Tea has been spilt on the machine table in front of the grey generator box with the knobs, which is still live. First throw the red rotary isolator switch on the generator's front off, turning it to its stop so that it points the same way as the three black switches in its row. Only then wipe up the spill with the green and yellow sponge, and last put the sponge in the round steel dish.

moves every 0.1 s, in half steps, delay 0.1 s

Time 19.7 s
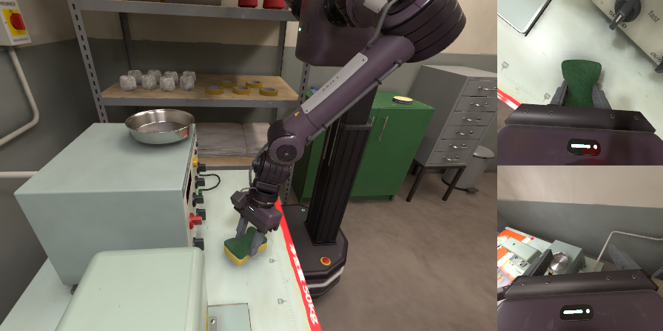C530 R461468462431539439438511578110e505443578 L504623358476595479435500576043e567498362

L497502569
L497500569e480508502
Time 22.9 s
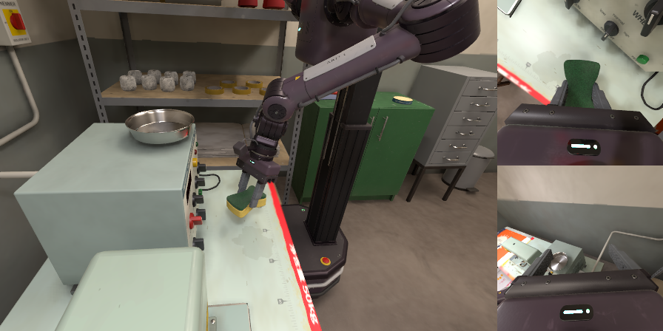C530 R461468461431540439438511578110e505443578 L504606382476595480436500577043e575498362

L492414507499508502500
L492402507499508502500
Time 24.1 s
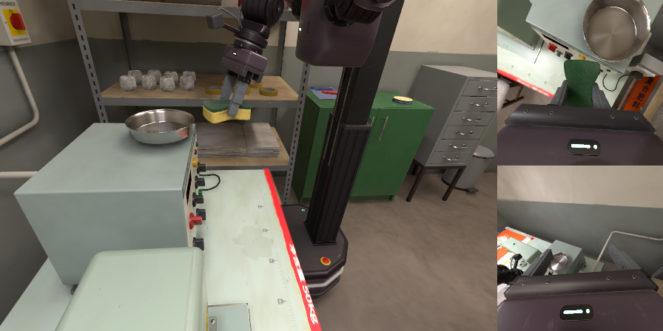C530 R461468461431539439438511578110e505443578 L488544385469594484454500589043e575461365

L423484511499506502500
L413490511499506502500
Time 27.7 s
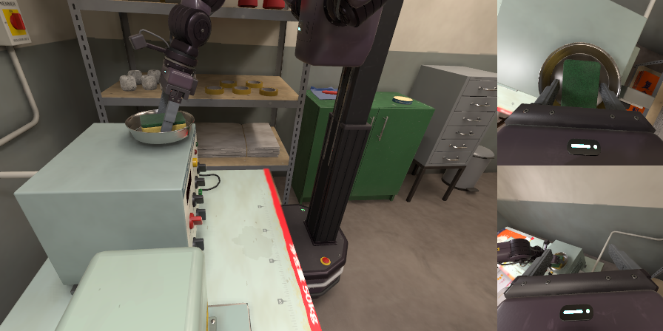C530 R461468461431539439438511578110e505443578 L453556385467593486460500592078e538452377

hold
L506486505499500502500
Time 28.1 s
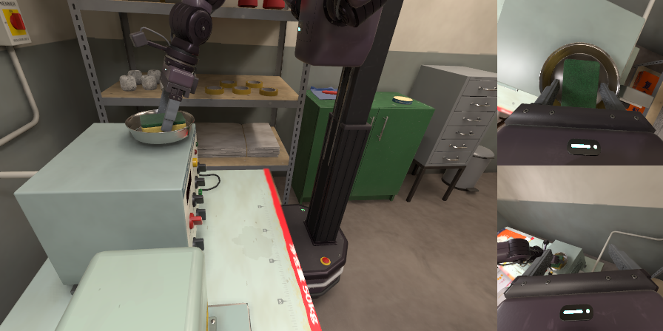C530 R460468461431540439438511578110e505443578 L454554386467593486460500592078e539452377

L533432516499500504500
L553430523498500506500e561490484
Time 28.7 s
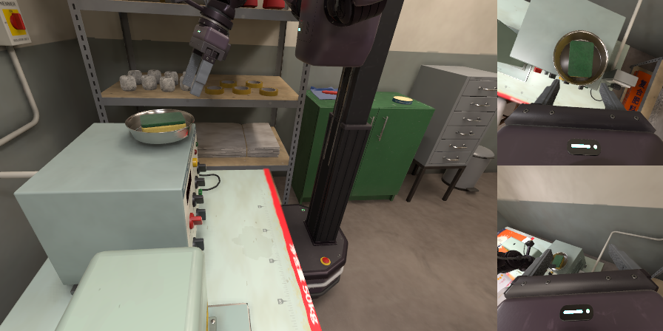C530 R461468461431539439438511578110e505443578 L471536393461590484461500592078e558449372

L532490515499500502500
L514496508
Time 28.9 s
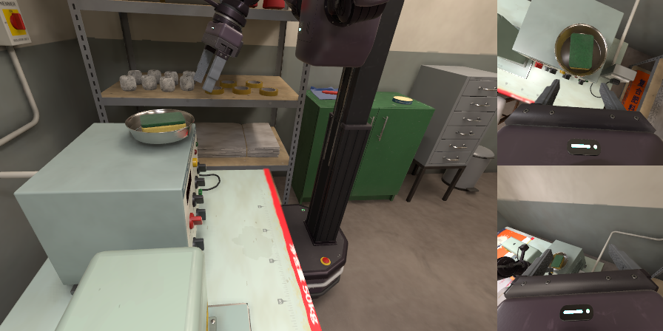C530 R461468461431539439438511578110e505443578 L476534395459590483461499592078e564451370

hold
hold
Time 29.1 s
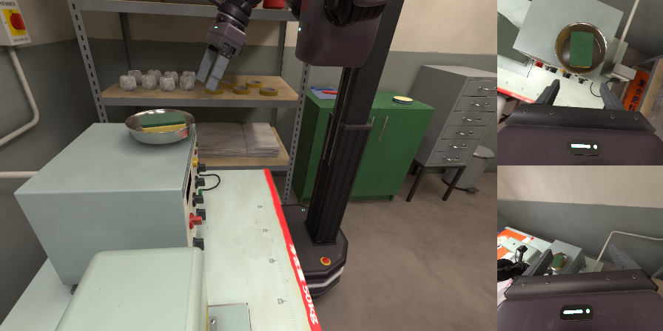C530 R460468461431540439438511578110e505443578 L477534396459590483461500592078e565452369

hold
hold
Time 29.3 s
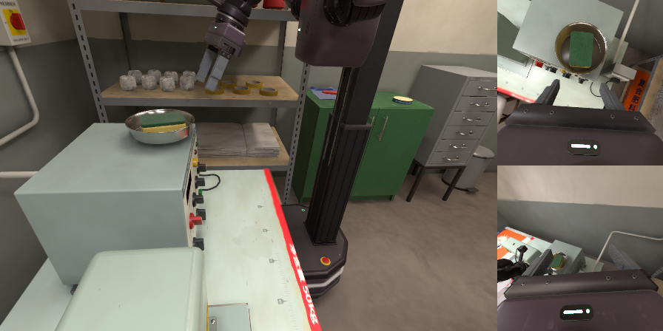C530 R460468461431540439438511578110e505443578 L476534396460590483461500592078e565451369

hold
L504498501
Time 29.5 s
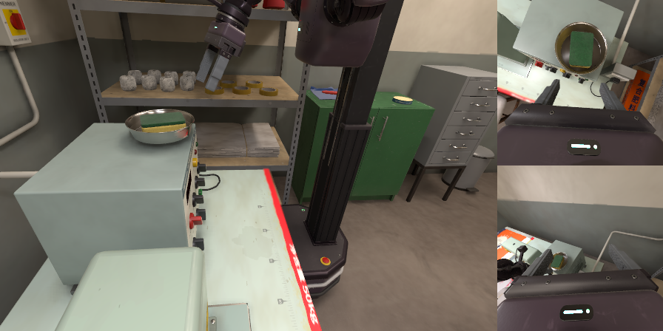C530 R461468461431539439438511578110e505443578 L477534396460590483461500592078e565451369

hold
L503498502
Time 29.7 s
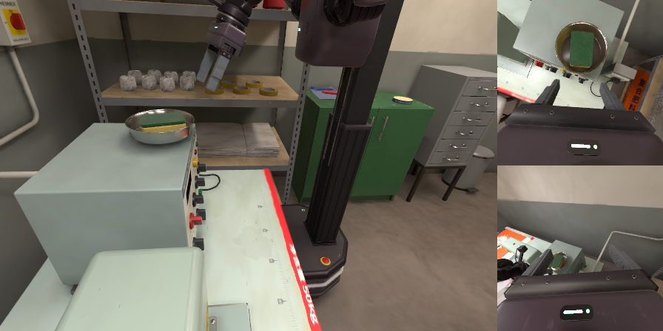C530 R461468461431539439438511578110e505443578 L477534396460590483461500592078e565451369

hold
hold
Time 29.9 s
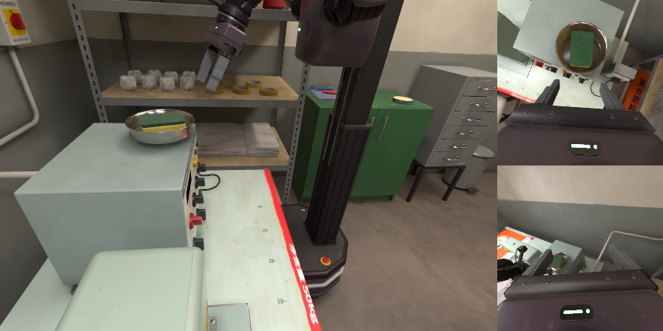C530 R461468461431540439438511578110e505443578 L477534396460590483461500592078e565452369

hold
hold
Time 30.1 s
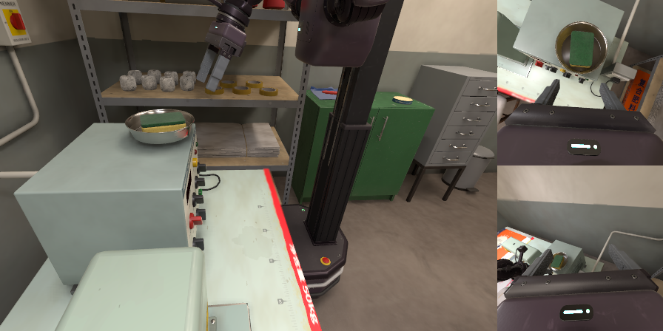C530 R461468461431540439438511578110e505443578 L477534396460590483461500592078e565452369

hold
hold
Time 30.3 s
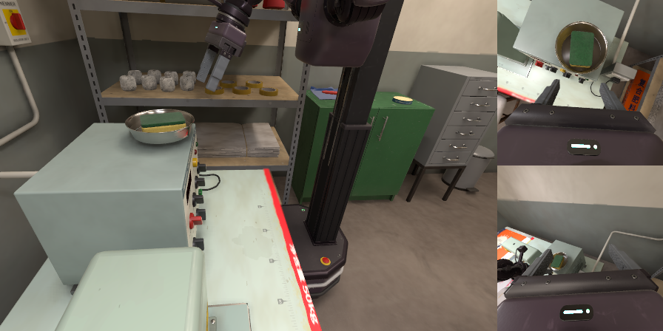C530 R461468461431540439438511578110e505443578 L477534396460590483461500592078e565452369

hold
hold
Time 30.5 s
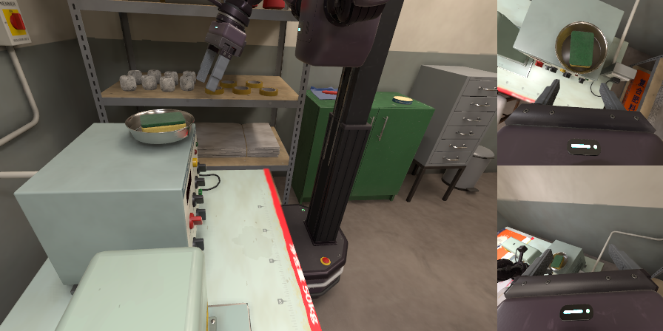C530 R461468461431540439438511578110e505443578 L477534396460590483461500592078e565452369

hold
hold
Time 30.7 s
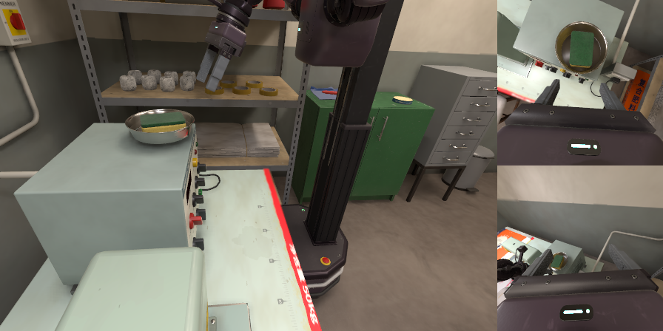C530 R461468461431540439438511578110e505443578 L477534396460590483461500592078e565452369

hold
hold
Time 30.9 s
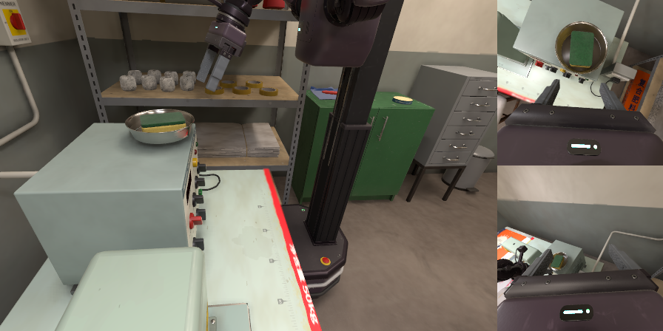C530 R461468461431540439438511578110e505443578 L477534396460590483461500592078e565452369

hold
hold
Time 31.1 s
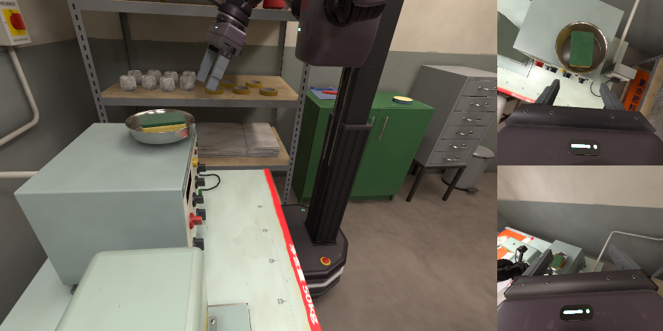C530 R461468461431540439438511578110e505443578 L477534396460590483461500592078e565452369

done
